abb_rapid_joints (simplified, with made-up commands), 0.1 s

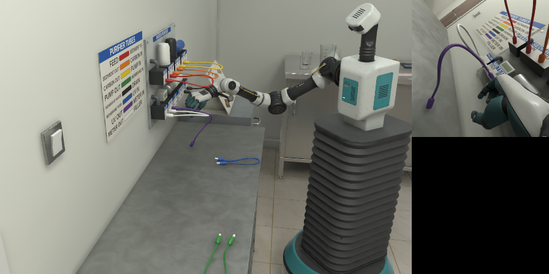R joints 33 40 89 53 -50 -33, 651 -443 974, 58 -10 -81, 76 42 49, 17, tips 15 24 125, 15 69 126, 6 44 74, -10 41 65, -21 39 59. Torso joints 296. Base. Camera 1415 1257 1668, -41 -82 -40, -90 45 0
MoveAbsJ [33.4,40.1,89.2,53.4,-50.3,-33.1], v10, fine, tool0;
g_MoveTo 17.2;
Set_thumb [14.8,24.2,124.5];
Set_index [15.2,69.1,126.0];
Set_middle [6.2,43.7,74.3];
Set_ring [-9.8,40.8,65.0];
Set_little [-21.4,39.4,59.2];
Set_torso [295.6];
Set_base [0.0,0.0,0.0];

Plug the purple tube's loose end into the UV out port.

MoveAbsJ [38.3,33.3,84.7,40.7,-62.5,-22.8], v600, fine, tool0;
g_MoveTo 16.5;
Set_index [15.1,68.6,126.1];
Set_middle [6.0,43.6,73.9];
Set_ring [-9.8,40.4,65.4];
Set_little [-20.8,39.5,59.6];
Set_base [-0.1,0.0,0.0];
